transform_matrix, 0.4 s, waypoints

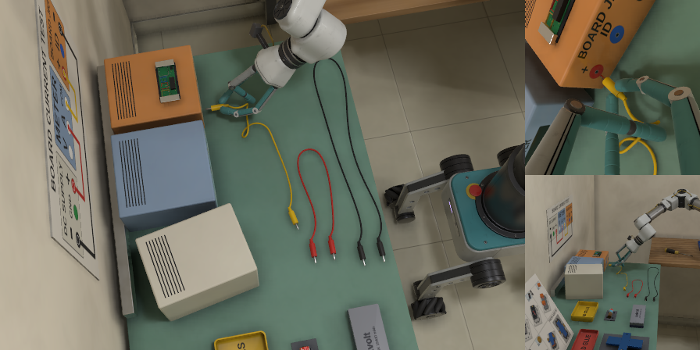R 730 -191 46, 70 2 -71, -71 -2 -70, 36, tips 0 53 155, 9 5 201, -9 5 201. Camera 719 504 1351, -4 -37 -93, -99 15 -2
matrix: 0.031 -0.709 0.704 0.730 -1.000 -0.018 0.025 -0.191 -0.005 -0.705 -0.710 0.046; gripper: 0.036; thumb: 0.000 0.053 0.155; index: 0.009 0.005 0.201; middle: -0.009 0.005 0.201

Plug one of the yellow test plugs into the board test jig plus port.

matrix: 0.032 -0.704 0.710 0.750 -1.000 -0.024 0.021 -0.191 0.002 -0.710 -0.704 0.047; gripper: 0.029; index: -0.003 0.003 0.197; middle: 0.003 0.003 0.197
